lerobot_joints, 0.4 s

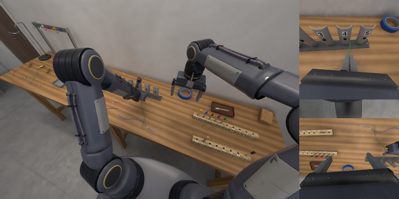R joints -30 29 5 80 -19 84 39, 445 -30 273, 0 0 -100, 0 100 0, 110. L joints -11 31 -23 115 -67 -8 -135, 545 224 76, 61 -15 -77, -24 -97 0, 2. Torso joints 524. Camera 46 24 683, 61 19 -77, 30 -95 0
{"right_j1.pos": -30.2, "right_j2.pos": 29.0, "right_j3.pos": 5.1, "right_j4.pos": 79.6, "right_j5.pos": -18.9, "right_j6.pos": 83.8, "right_j7.pos": 39.0, "right_grip.pos": 100, "left_j1.pos": -11.2, "left_j2.pos": 31.2, "left_j3.pos": -23.1, "left_j4.pos": 114.8, "left_j5.pos": -67.3, "left_j6.pos": -8.2, "left_j7.pos": -135.3, "left_grip.pos": 2, "t1.pos": 524.3}

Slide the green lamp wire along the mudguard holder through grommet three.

{"right_j1.pos": -30.2, "right_j2.pos": 29.0, "right_j3.pos": 5.1, "right_j4.pos": 79.5, "right_j5.pos": -18.9, "right_j6.pos": 83.9, "right_j7.pos": 39.0, "right_grip.pos": 100, "left_j1.pos": -12.6, "left_j2.pos": 31.6, "left_j3.pos": -31.0, "left_j4.pos": 113.5, "left_j5.pos": -59.4, "left_j6.pos": -8.1, "left_j7.pos": -135.7, "left_grip.pos": 0, "t1.pos": 523.8}
